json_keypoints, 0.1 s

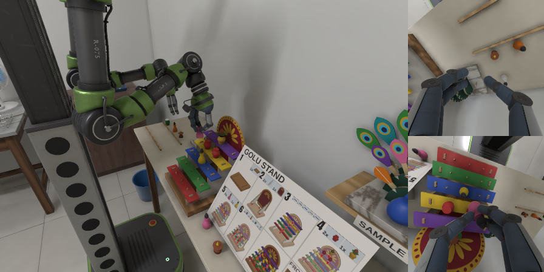R 346 -178 268, -1 13 -99, -34 93 13, 2, tips 0 -10 145, 12 11 147, -12 8 146. L 390 189 192, 10 -24 -96, 49 86 -16, 28, tips 0 23 145, 12 -22 147, -12 -22 147. Base. Camera 7 -824 666, 41 75 -51, 87 -48 -1
{"right": {"points": [347.4, -194.3, 386.9, 350.0, -188.7, 266.5, 342.3, -167.7, 269.5], "thumb": [0.0, -10.0, 145.1], "index": [11.5, 10.8, 147.0], "middle": [-11.5, 8.5, 146.2]}, "left": {"points": [377.4, 217.6, 307.9, 401.5, 209.1, 188.2, 378.0, 168.2, 196.0], "thumb": [0.0, 23.1, 145.2], "index": [11.5, -21.9, 147.0], "middle": [-11.5, -21.9, 146.7]}, "base": [0.0, 0.0, 0.000]}

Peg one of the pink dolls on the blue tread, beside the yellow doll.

{"right": {"points": [343.6, -172.6, 325.0, 340.3, -163.5, 205.0, 332.2, -145.5, 208.3], "thumb": [0.0, -2.6, 142.3], "index": [11.5, 2.0, 143.2], "middle": [-11.5, 2.7, 143.8]}, "left": {"points": [377.6, 217.7, 307.8, 401.7, 209.3, 188.1, 378.1, 168.0, 195.9], "index": [11.5, -22.0, 146.9], "middle": [-11.5, -22.4, 146.7]}, "base": [0.1, 0.1, 0.000]}
